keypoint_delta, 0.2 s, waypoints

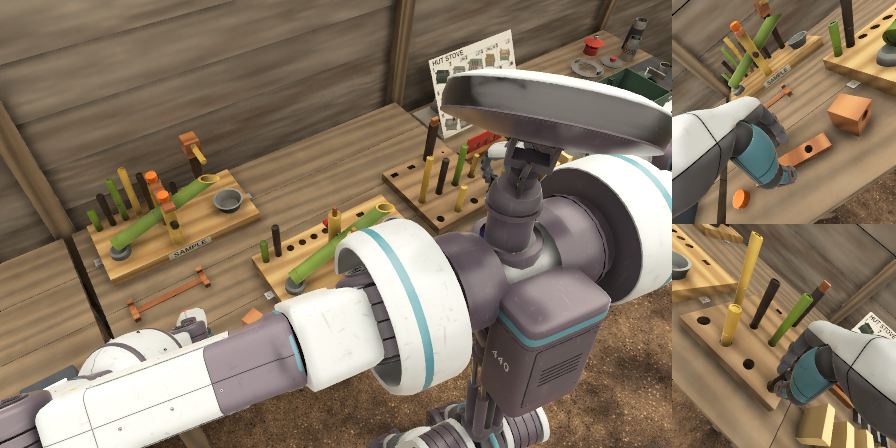R 508 1116 1149, 0 100 0, -75 0 66, 12, tips 21 40 153, 30 74 155, 6 72 155. L -314 1158 597, 0 100 1, 45 0 -89, 46, tips 21 -24 154, 30 -91 155, 6 -91 155. Base. Camera 1985, 1 76 65, 100 -1 0

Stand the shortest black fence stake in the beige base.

R499478500491500509509500493t501511497i500492498m501496498 L500500500498500504502500496t500500499i500500500m500500500
